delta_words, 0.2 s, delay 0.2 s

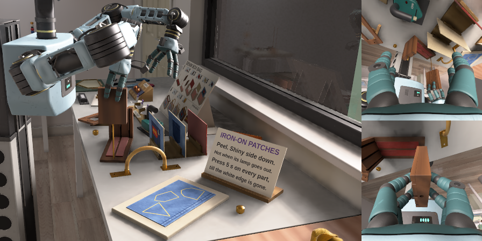R -213 360 1330, -26 97 0, 1 0 -100, 21, tips 19 -19 131, 19 18 131, -19 18 130, -19 -19 131. L -70 331 1603, -28 91 -31, 74 0 -67, 112, tips 19 67 131, 19 -67 131, -19 -66 131, -19 66 131. Base. Camera 603, 1 32 95, 100 -3 0

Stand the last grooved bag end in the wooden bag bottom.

R down 12 near 1 cw 1 close 15t500511497i500480491m500481492r500519493 L right 0 tipaway 0t500500500i500500500m500500500r500500500
